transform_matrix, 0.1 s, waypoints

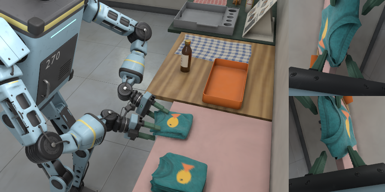R 503 11 794, 90 31 -31, 33 0 94, 57. L 503 132 793, 94 -10 -33, -34 -1 -94, 50. Base. Camera 792 -902 1703, -28 75 -60, 94 35 0
right matrix: -0.288 0.331 0.899 0.503 0.952 -0.001 0.306 0.011 0.102 0.944 -0.315 0.794; gripper: 0.057
left matrix: -0.088 -0.337 0.937 0.503 -0.995 -0.008 -0.097 0.132 0.041 -0.941 -0.335 0.793; gripper: 0.050
base: 0.000 0.000 0.000

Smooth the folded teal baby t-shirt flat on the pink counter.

right matrix: -0.294 0.267 0.918 0.508 0.952 0.002 0.305 0.010 0.079 0.964 -0.255 0.804; gripper: 0.042
left matrix: -0.091 -0.277 0.957 0.507 -0.995 -0.004 -0.095 0.131 0.030 -0.961 -0.275 0.803; gripper: 0.042
